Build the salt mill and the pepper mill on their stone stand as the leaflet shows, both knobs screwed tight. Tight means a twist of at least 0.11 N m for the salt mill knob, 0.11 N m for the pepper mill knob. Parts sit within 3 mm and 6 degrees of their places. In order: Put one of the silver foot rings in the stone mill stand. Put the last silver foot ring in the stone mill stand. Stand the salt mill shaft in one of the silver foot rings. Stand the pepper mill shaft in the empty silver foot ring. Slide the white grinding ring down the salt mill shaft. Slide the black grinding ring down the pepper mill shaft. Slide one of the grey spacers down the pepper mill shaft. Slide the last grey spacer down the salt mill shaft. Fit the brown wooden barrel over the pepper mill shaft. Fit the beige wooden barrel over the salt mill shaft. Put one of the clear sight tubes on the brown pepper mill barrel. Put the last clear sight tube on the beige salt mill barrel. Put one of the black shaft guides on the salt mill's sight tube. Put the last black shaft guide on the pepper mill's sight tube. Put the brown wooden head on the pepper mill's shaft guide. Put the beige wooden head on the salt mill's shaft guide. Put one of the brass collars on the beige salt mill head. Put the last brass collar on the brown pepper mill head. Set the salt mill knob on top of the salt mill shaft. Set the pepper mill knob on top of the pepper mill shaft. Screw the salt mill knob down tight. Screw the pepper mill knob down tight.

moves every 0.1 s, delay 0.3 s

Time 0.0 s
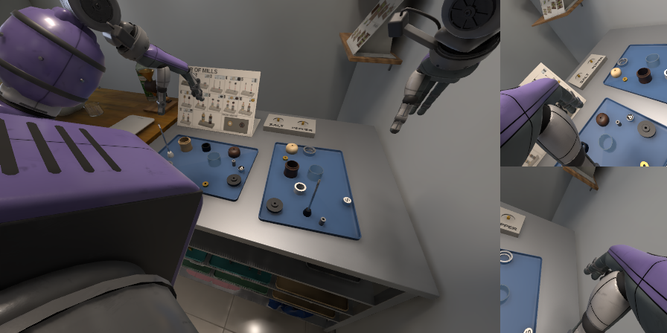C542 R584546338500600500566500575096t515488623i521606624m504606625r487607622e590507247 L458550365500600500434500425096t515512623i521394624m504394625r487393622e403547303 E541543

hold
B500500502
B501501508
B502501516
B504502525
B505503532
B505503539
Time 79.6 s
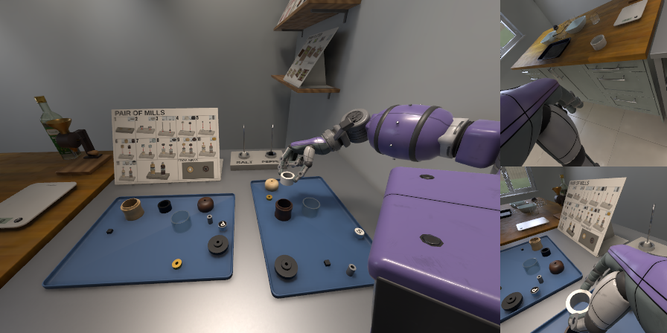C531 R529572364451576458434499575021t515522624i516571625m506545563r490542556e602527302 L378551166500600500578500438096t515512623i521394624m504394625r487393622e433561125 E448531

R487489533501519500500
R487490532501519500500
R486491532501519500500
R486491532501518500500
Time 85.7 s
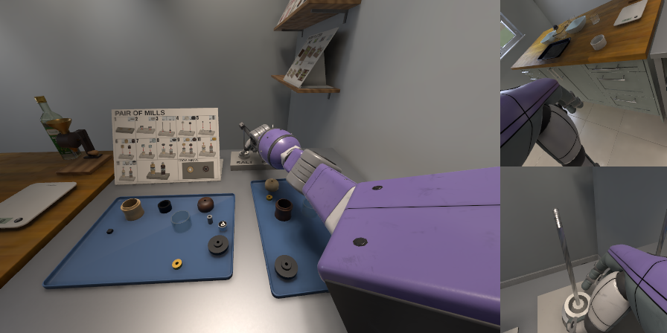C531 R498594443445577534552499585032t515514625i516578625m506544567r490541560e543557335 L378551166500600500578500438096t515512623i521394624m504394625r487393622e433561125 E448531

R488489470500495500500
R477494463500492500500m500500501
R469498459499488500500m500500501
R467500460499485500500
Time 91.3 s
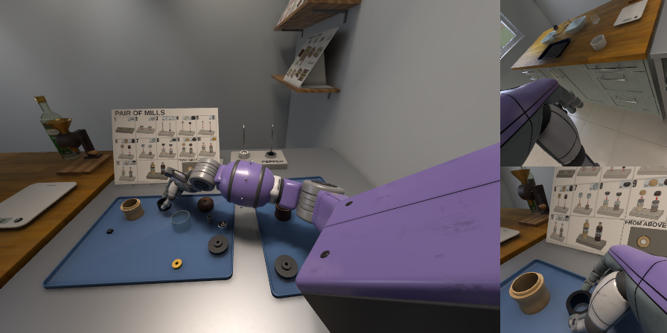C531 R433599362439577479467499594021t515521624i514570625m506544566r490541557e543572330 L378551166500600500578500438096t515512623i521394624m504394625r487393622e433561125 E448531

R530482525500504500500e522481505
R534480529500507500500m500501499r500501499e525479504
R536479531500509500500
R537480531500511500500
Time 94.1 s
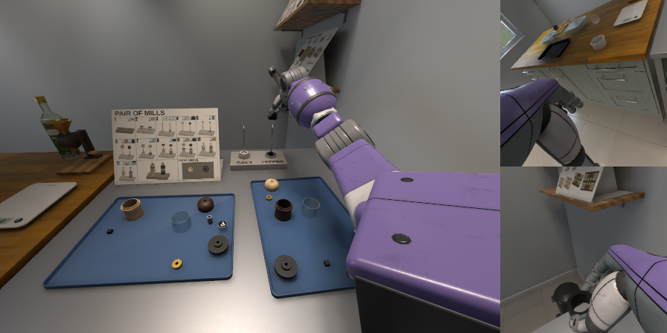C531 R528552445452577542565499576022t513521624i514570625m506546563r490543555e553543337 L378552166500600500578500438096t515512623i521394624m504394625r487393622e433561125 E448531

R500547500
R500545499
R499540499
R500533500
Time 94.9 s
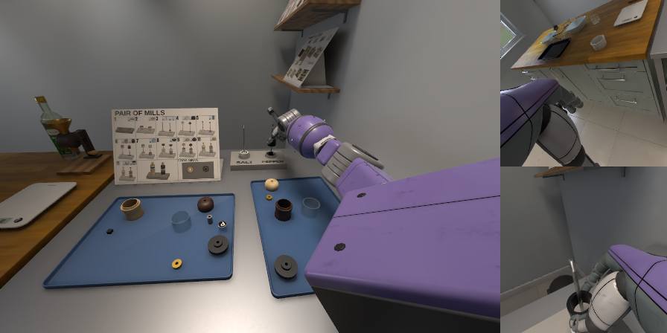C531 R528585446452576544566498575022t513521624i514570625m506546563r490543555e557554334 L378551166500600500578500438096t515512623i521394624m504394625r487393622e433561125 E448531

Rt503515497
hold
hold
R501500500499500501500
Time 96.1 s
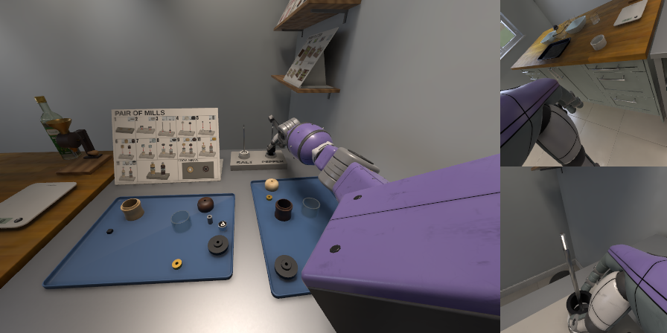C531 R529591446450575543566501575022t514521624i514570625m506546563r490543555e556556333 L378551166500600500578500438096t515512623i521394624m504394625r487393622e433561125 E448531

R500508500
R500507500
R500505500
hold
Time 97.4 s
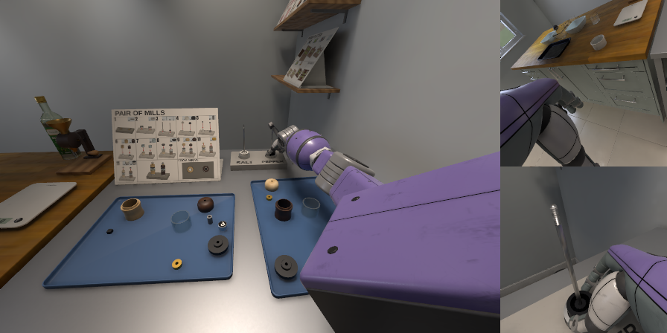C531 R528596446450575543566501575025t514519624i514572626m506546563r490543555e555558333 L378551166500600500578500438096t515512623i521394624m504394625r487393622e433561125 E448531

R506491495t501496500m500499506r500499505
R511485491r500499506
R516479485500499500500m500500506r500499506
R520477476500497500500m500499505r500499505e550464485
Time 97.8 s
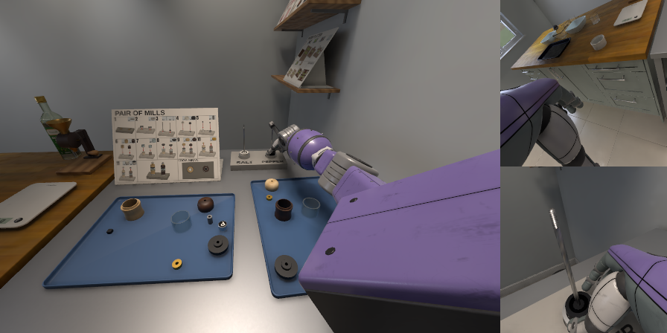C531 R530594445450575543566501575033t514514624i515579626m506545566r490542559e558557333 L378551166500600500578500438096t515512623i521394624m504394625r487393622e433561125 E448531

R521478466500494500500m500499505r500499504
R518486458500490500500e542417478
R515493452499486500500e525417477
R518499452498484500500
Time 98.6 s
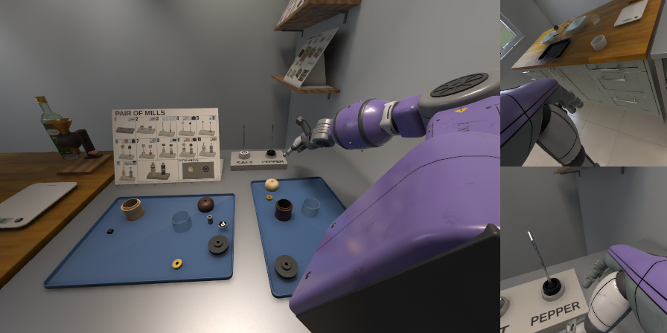C531 R544584415442576529544499590033t515513624i515580626m506543574r490540566e586515317 L378552166500600500578500438096t515512623i521394624m504394625r487393622e433561125 E448531

R510501464500481500500
R511501464500480500500
R511501465500480500500
R511502464500480500500
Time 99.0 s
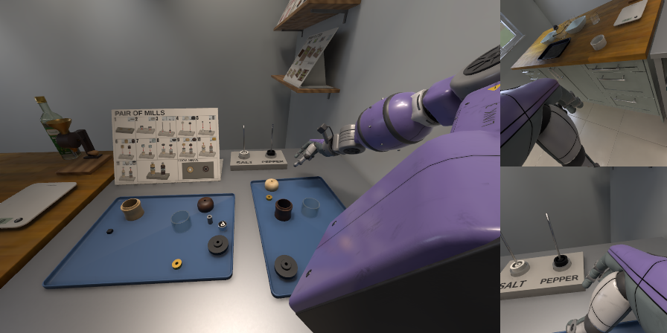C531 R549584399436576512518499598033t515513624i515580626m506543574r490540566e588505311 L378552166500600500578500438096t515512623i521394624m504394625r487393622e433561125 E448531

R510501464501481500500
R510501464501480500500
R510501465500480500500
R510502465500480500500
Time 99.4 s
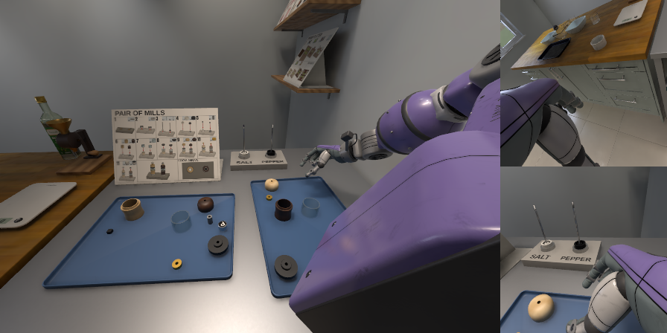C531 R552585385435576497493499600033t515513624i515580626m506543574r490540566e588501308 L378551166500600500578500438096t515512623i521394624m504394625r487393622e433561125 E448531

R510501465500481500500
R510501465500481500500
R510501465501480500500
R510501465501480501500
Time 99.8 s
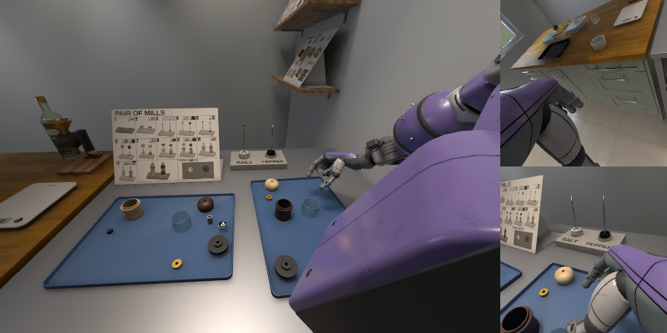C531 R557585367439576478463498593033t515513624i515580626m506543574r490540566e589499305 L378551166500600500578500438096t515512623i521394624m504394625r487393622e433561125 E448531

R509501465500480501500
R509501464500480500500
R510502461500480500500
R510503457500482501500
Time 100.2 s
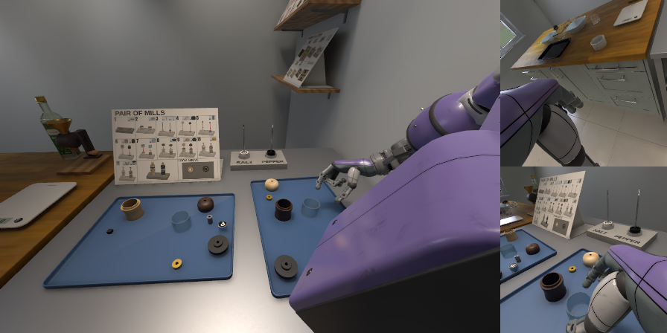C531 R561585353446576465442496581033t515513624i515580626m506543574r490540566e590499304 L378551166500600500578500438096t515512623i521394624m504394625r487393622e433561125 E448531

R510504453500483501500
R508507454500486500500
R504511460500490500500
R500514467500494500500
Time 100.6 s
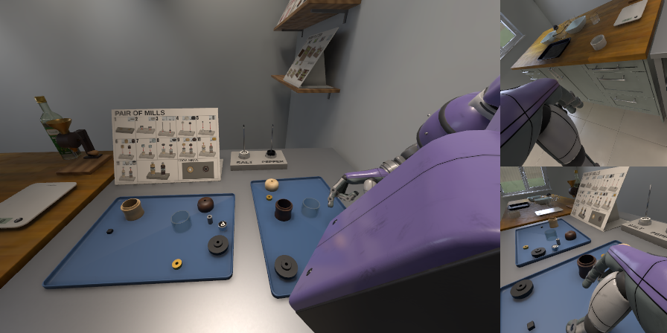C531 R566587332459577451420496560033t515513624i515580626m506543574r490540566e591496301 L378551166500600500578500438096t515512623i521394624m504394625r487393622e433561125 E448531

R498514477500497500500
R497511486
R497508492
R498504496499499500500
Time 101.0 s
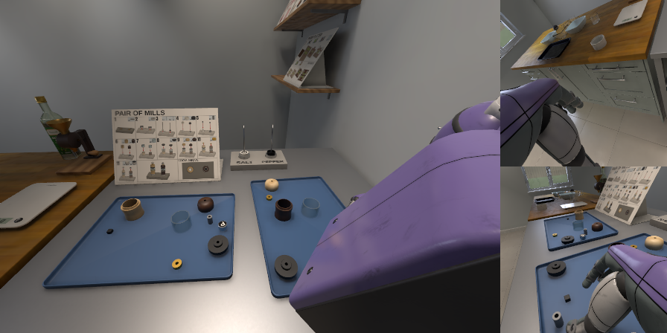C531 R567591319464577447415496552033t515513624i515580626m506543574r490540566e591496299 L378551166500600500578500438096t515512623i521394624m504394625r487393622e433561125 E448531

hold
R500500501500500500500
hold
hold
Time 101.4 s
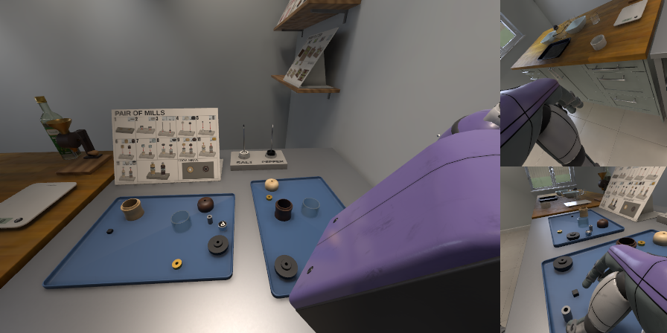C531 R566594316464576446414496551033t515513624i515580626m506543574r490540566e592497300 L378551166500600500578500438096t515512623i521394624m504394625r487393622e433561125 E448531

R499502498t500502500i500498500
R498505497t500508500i500492500
R496509494t500501500i500498500
R494513492t500506499i500494499m500500499r500500499
R493514491t500501500i500497500m500500501r500499500
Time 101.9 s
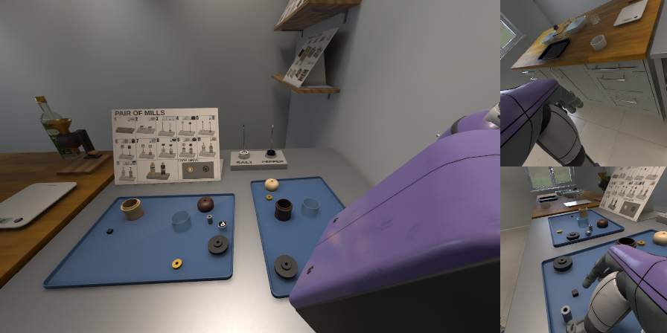C531 R566594315464576446414496551032t515514624i515579626m506543574r490540566e592497300 L378551166500600500578500438096t515512623i521394624m504394625r487393622e433561125 E448531

R494514491t500504500i500495500r500500501
R495511493t500503500i500496500m500500501r500500501
R495508494t500504500i500496500
R497506496t500504500
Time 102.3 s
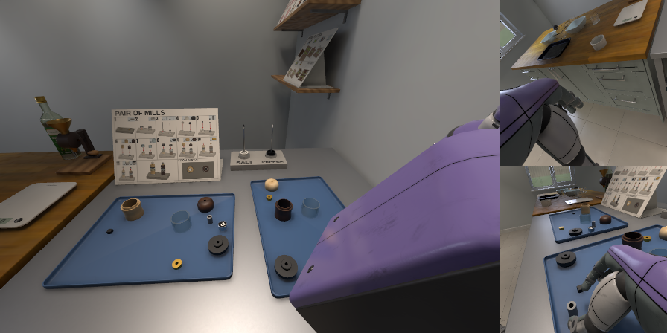C531 R563600312464576446414496551024t515519624i515573625m506543574r490540566e593500301 L378551166500600500578500438096t515512623i521394624m504394625r487393622e433561125 E448531

R499504498t500504499i500495499m500500499r500500499
Rt500501500i500499500m500501500
R500500499t500502500i500497500m500500499
Rt501507499i501493499m500500498r500500498
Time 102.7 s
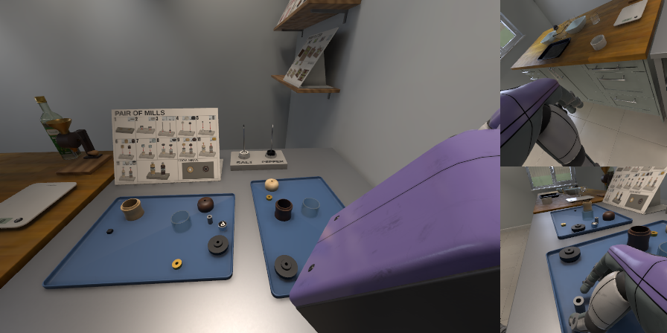C531 R562603310464576446414496551018t515523624i515569625m506543575r490540566e594501302 L378551166500600500578500438096t515512623i521394624m504394625r487393622e433561125 E448531

R500500500t500500501i500501500m500500501r500500501
Rt500500501i500499500m500500501r500500501
Rt499504501i499498501
Rt500510500i500491501
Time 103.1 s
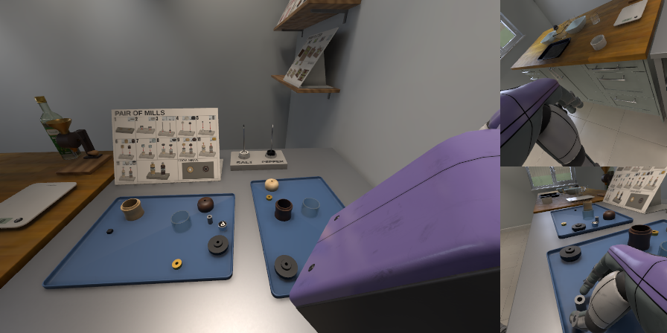C531 R562603309464576446414496551010t516528624i516564625m506543573r490540565e594502302 L378551166500600500578500438096t515512623i521394624m504394625r487393622e433561125 E448531

Rt500506499i500496499m500500499r500500499
Rt500502500i500497500m499500500r499500500
Rt500503499i501495499r500500499
Rt500508498i501491498m500500498r500500498
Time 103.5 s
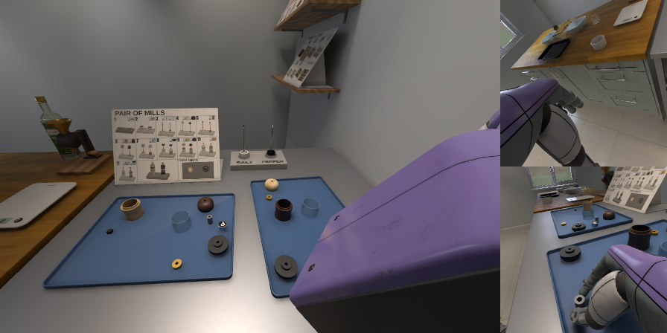C531 R562604309464576446414496551004t515533625i515561626m506543574r490540566e594502302 L378551166500600500578500438096t515512623i521394624m504394625r487393622e433561125 E448531

Rt501510497i502489497m501500497r500500497
Rr500500497
Rt501510497m500500497r500500497
Rm500500497r500500497
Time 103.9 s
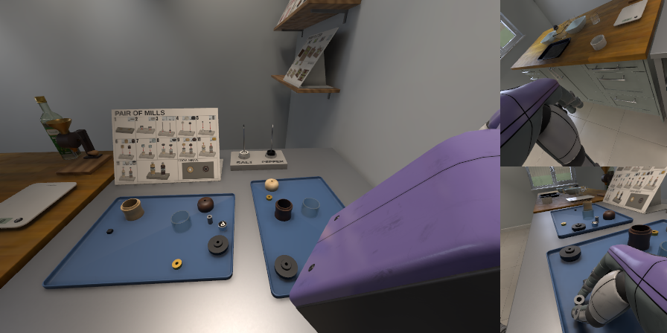C531 R562604309464576446414496551003t515533624i516558626m506544573r490540564e594502302 L378551166500600500578500438096t515512623i521394624m504394625r487393622e433561125 E448531

Rm500500497
Rm500500497r500501497
hold
R500499500t501509498m500500497r500501497
R500495500
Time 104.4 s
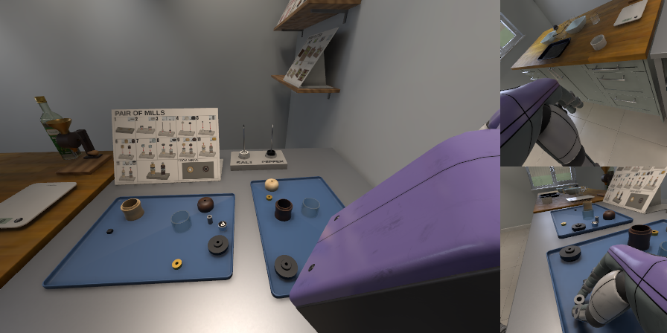C531 R562604309464576446414496551002t515534624i516558626m507544568r490540560e594502302 L378551166500600500578500438096t515512623i521394624m504394625r487393622e433561125 E448531

R500490500m500500497r500501498
R500488500
R499489502
R498489511m500501498r500501499
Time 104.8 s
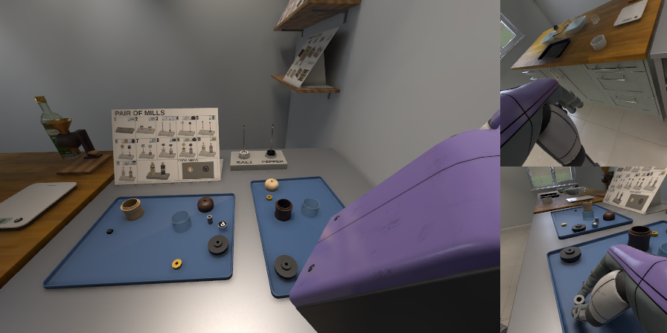C531 R562602310464577447414496551002t515534625i516558626m507544565r490541557e593501302 L378551166500600500578500438096t515512623i521394624m504394625r487393622e433561125 E448531

R497489520500501501500
R495488530500504500500
R493485538500507500500
R493483544500512500500e499498500
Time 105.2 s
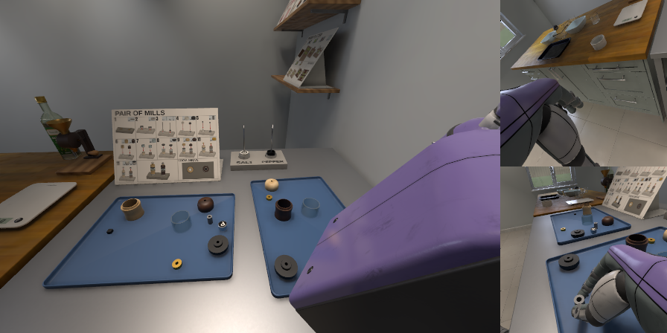C531 R561596314464576447414495552003t515534625i516558626m507545563r490543556e592497301 L378551166500600500578500438096t515512623i521394624m504394625r487393622e433561125 E448531

R493483546500516500500
R493485542500517500500
R494486537500518500500
R495487534501519500500
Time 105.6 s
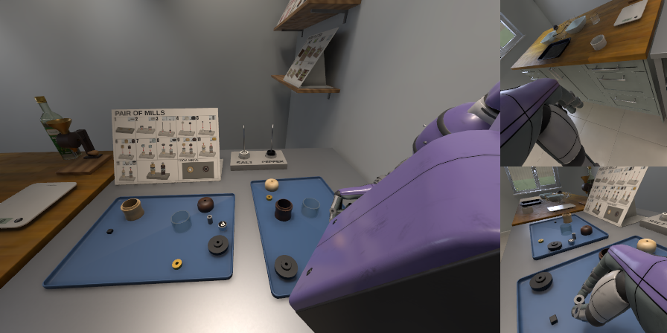C531 R557590332456576453424496565003t515534625i516558626m507545562r490543555e590496301 L378552166500600500578500438096t515512623i521394624m504394625r487393622e433561125 E448531

R496489531501519500500
R495490529501519500500
R495489530500519500500
R495489530500519500500
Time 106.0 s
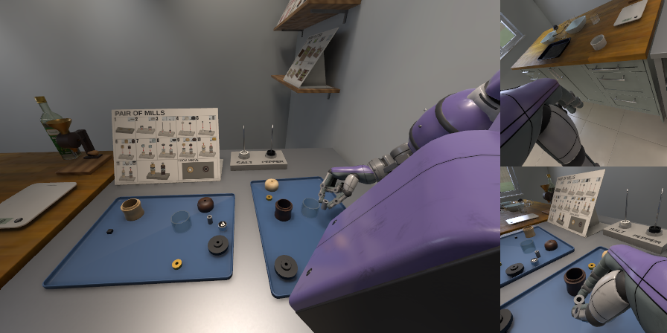C531 R555585346446576464441496580003t515534625i516558626m507545562r490543555e590494301 L378552166500600500578500438096t515512623i521394624m504394625r487393622e433561125 E448531

R495489530501519500500
R495489529501518500500
R494488529500518500500
R494488530500519500500
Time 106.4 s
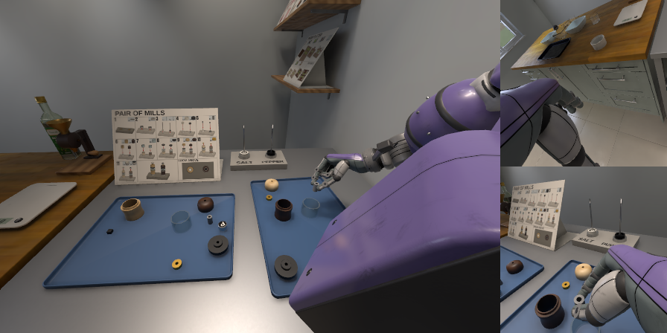C531 R552580360438576481466496594003t515534625i516558626m507545562r490543555e589492299 L378552166500600500578500438096t515512623i521394624m504394625r487393622e433561125 E448531

R494489530501519500500
R494489529501518500500
R494489530501518500500
R494488531501519500500t502510497i501492497
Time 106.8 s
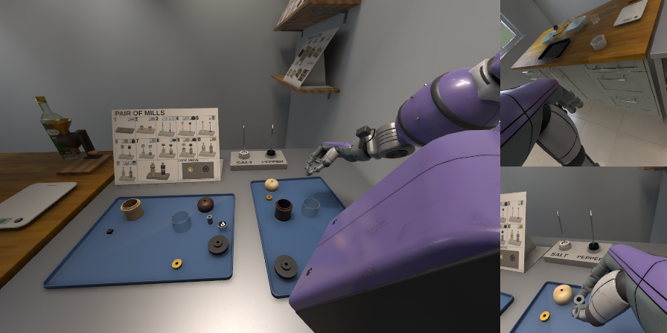C531 R550575374435576498493496600003t515534625i516558626m507545562r490543555e588490298 L378552166500600500578500438096t515512623i521394624m504394625r487393622e433561125 E448531

R494489530500519500500
R494489530500519500500e527542500
R494489530500518499500e519542507
R493487532501519499500
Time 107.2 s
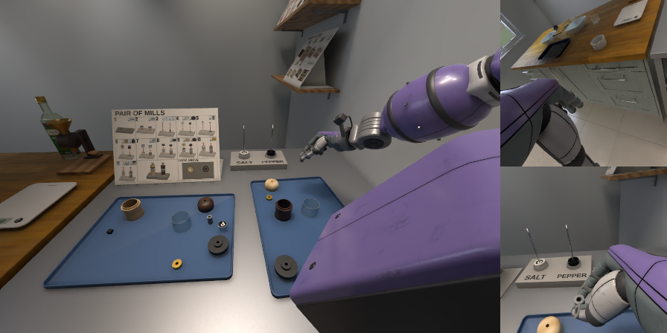C531 R547570387437576516520495598003t516534625i516558626m507545562r490543555e591493297 L378552166500600500578500438096t515512623i521394624m504394625r487393622e433561125 E448531

R493487532501519500500
R493487532501519500500
R492488532501519500500
R492487534501519499500
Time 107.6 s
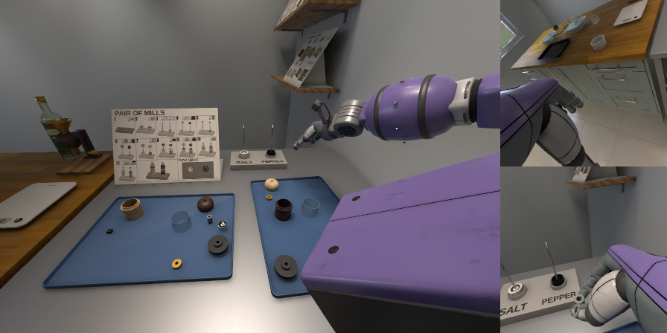C531 R545565401444577532546496589003t517534625i516559625m507545562r490543555e598508300 L378551166500600500578500438096t515512623i521394624m504394625r487393622e433561125 E448531

R491486537501518499500
R490486541501517500500
R489486545501516500500t499509497
R489489544501514500500
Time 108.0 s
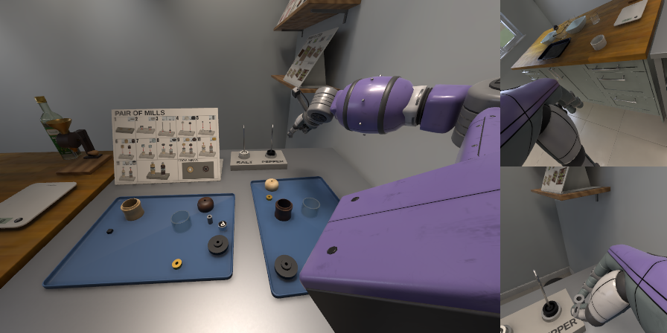C531 R542559415455577546568496573003t517534624i516559625m507545562r490543555e592517312 L378551166500600500578500438096t515512623i521394624m504394625r487393622e433561125 E448531

R489495538500510500500
R487498531
R487500524501503499500
R490502515
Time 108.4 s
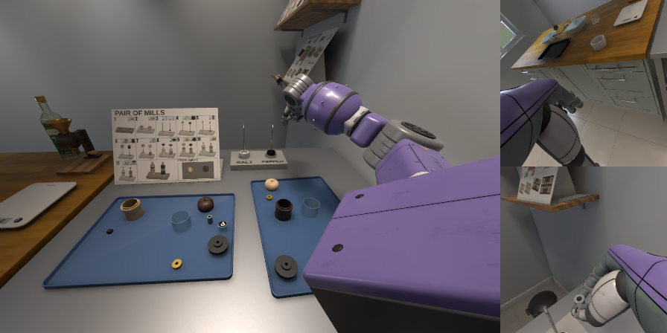C531 R538554435466577554583497556003t516534624i516559625m507545562r490543555e568542332 L378551166500600500578500438096t515512623i521394624m504394625r487393622e433561125 E448531

R493503509
R497502504
R499500501501500499500
hold
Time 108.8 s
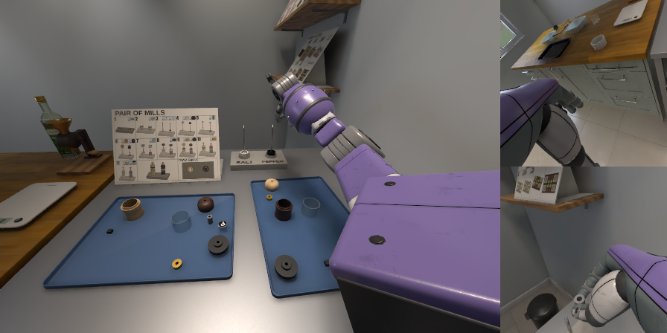C531 R533555442467577555584497554003t516534624i516559625m507545562r490543555e555544336 L378551166500600500578500438096t515512623i521394624m504394625r487393622e433561125 E448531

hold
R496500503
R492501505
R490502506499500501500
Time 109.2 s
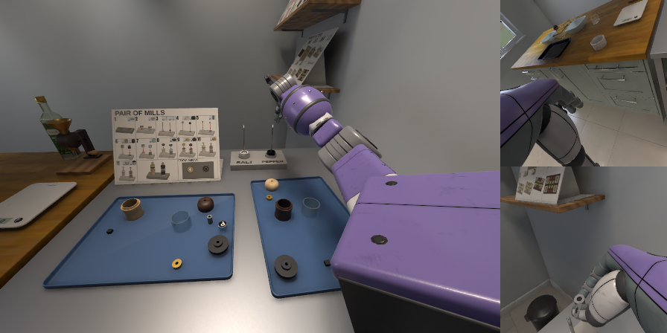C531 R533555443468577556584496554003t516534624i516559625m507545562r490543555e555545336 L378551166500600500578500438096t515512623i521394624m504394625r487393622e433561125 E448531

R491502505
R493503504
R496504502
R498505501
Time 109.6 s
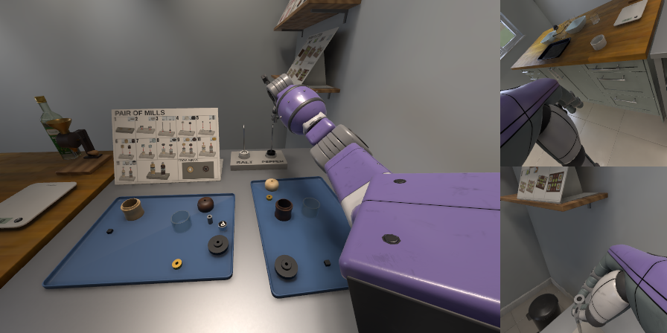C531 R530555445467577555584497554003t516534624i516559625m507545562r490543555e551544337 L378551166500600500578500438096t515512623i521394624m504394625r487393622e433561125 E448531

R499506500
R500506500
R500504500
R500502500
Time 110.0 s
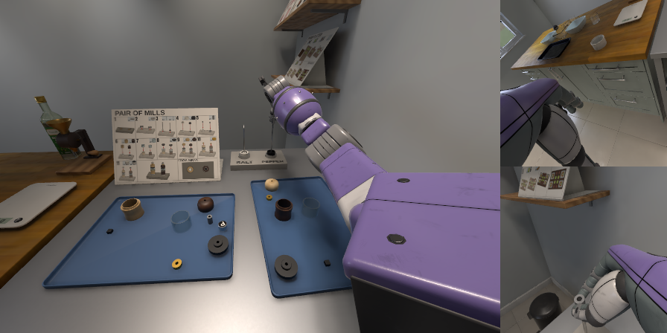C531 R528557445467577555584497554003t516534624i516559625m507545562r490543555e548544337 L378551166500600500578500438096t515512623i521394624m504394625r487393622e433561125 E448531

hold
hold
R500505500
R500512500499500500500
R500522500
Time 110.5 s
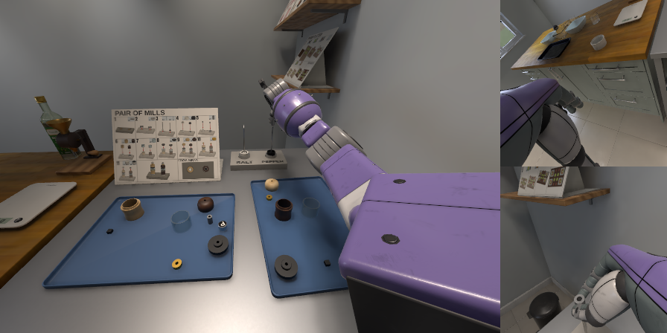C531 R528559445467577555584497554003t516534624i516559625m507545562r490543555e548545337 L378551166500600500578500438096t515512623i521394624m504394625r487393622e433561125 E448531

R500531500e507509497
R500538500
R500541500500500501500
R500539500
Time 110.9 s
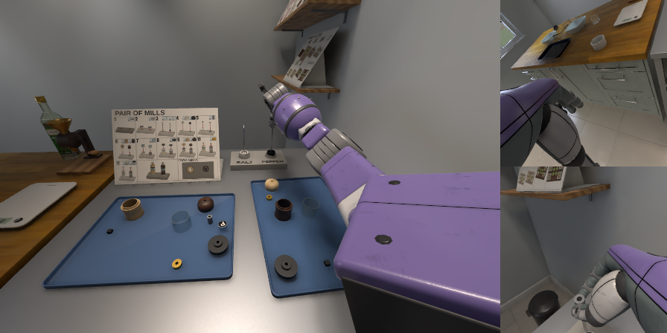C531 R528565445468577555584497554003t516534624i516559625m507545562r490543555e550548337 L378551166500600500578500438096t515512623i521394624m504394625r487393622e433561125 E448531

R500535499
R500530499
R500523500
R500515500
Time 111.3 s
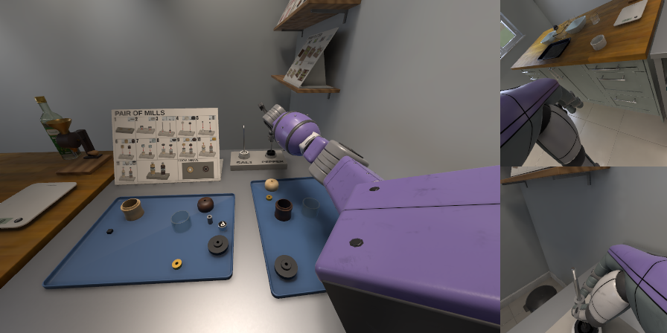C531 R528582445467577555584498554003t516534624i516559625m507545562r490543555e551554335 L378551166500600500578500438096t515512623i521394624m504394625r487393622e433561125 E448531

R500509500
hold
R500501500
hold
